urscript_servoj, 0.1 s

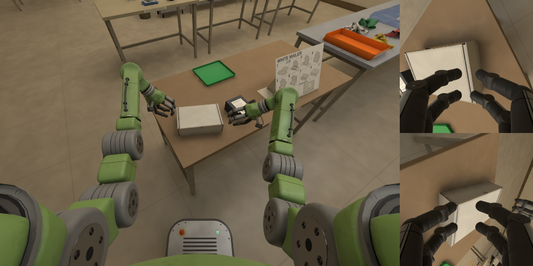R joints 17 17 42 44 98 -133 -57, 606 -166 142, 10 72 -69, -26 69 68, 27, tips 18 -21 147, 18 22 147, -18 22 147, -18 -22 147. L joints 7 32 42 31 76 -132 -46, 650 156 153, 3 -45 -89, 8 89 -45, 19, tips 18 20 145, 18 -14 144, -18 -14 144, -18 14 144. Torso joints 709. Base. Head 0 55. Camera 107 0 745, 57 0 -82, 0 -100 0
servoj([0.2921, 0.3009, 0.7334, 0.7766, 1.7017, -2.3287, -0.9986]) # right
rq_move(200) # right
set_thumb([0.018, -0.021, 0.147]) # right
set_index([0.018, 0.022, 0.147]) # right
set_middle([-0.018, 0.022, 0.147]) # right
set_ring([-0.018, -0.022, 0.147]) # right
servoj([0.1270, 0.5545, 0.7257, 0.5428, 1.3229, -2.2985, -0.8062]) # left
rq_move(217) # left
set_thumb([0.018, 0.020, 0.145]) # left
set_index([0.018, -0.014, 0.144]) # left
set_middle([-0.018, -0.014, 0.144]) # left
set_ring([-0.018, 0.014, 0.144]) # left
set_torso([0.709])
set_base([0.000, 0.000, 0.0000])
set_head([-0.0004, 0.9615])

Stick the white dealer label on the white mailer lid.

servoj([0.3811, 0.2530, 0.6882, 0.8308, 1.6642, -2.1231, -1.0121]) # right
rq_move(213) # right
set_thumb([0.018, -0.016, 0.145]) # right
set_index([0.018, 0.015, 0.144]) # right
set_middle([-0.018, 0.014, 0.144]) # right
set_ring([-0.018, -0.014, 0.145]) # right
rq_move(199) # left
set_thumb([0.018, 0.023, 0.147]) # left
set_index([0.018, -0.023, 0.147]) # left
set_middle([-0.018, -0.023, 0.147]) # left
set_ring([-0.018, 0.023, 0.147]) # left
set_head([0.0012, 0.9612])
